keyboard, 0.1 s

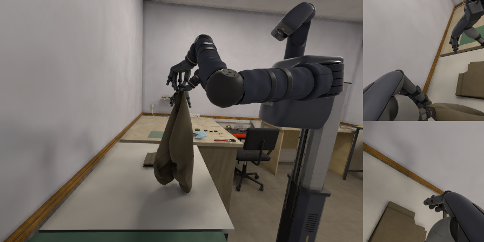R 3 117 1069, 0 100 0, -99 0 11, 96, tips 15 -12 123, 21 106 124, 4 106 125, -13 107 122, -28 104 102. L -8 9 806, -12 98 13, 68 18 -71, 0, tips 16 -36 125, 20 -50 126, 5 -49 127, -12 -47 122, -28 -88 110. Base. Camera 532, 1 20 98, 100 -6 0

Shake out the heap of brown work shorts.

-
